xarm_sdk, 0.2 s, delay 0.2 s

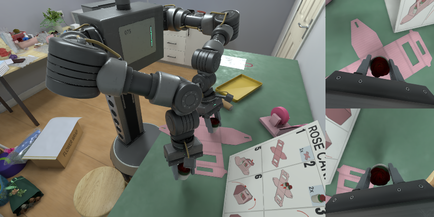R 607 -283 63, 22 -14 -97, -52 -85 1, 48. L 587 -27 57, 45 -8 -89, -16 -99 0, 48. Base. Camera 726 -519 585, -49 56 -67, 76 65 -2
right.set_servo_cartesian([606.5, -283.2, 63.3, 179.6, -14.9, -31.4])
right.set_gripper_position(370)
left.set_servo_cartesian([587.1, -27.1, 56.6, 179.8, -26.9, -9.1])
left.set_gripper_position(369)
base.move(0.0, 0.0, 0.0)

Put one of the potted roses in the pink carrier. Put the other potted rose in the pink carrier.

right.set_servo_cartesian([633.4, -249.2, 64.1, 180.2, -15.0, -14.2])
right.set_gripper_position(350)
left.set_servo_cartesian([587.1, -27.8, 57.5, 180.1, -26.8, -9.3])
left.set_gripper_position(347)
base.move(-0.1, 0.0, 0.0)
